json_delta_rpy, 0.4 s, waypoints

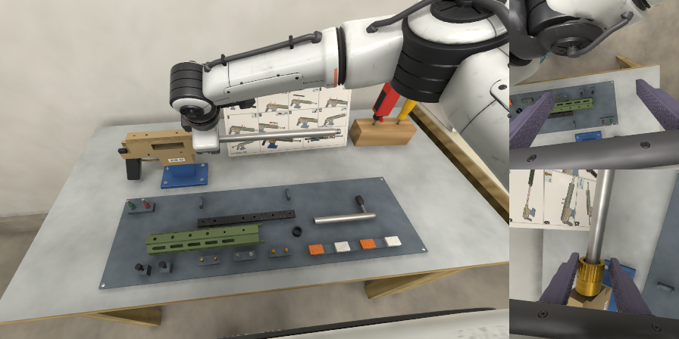R 575 55 952, 51 1 -86, -86 0 -51, 47. L 165 256 1210, 0 0 -100, 0 100 0, 128. Base. Head -6 51. Camera 145 -8 1345, 63 -6 -78, -10 -99 0

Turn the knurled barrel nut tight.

{"right": {"position": {"x": 37.2, "y": -0.4, "z": -70.4}, "rotation": {"roll": -0.1, "pitch": 0.4, "yaw": 0.0}}, "left": {"position": {"x": 0.6, "y": -0.1, "z": -0.6}}}
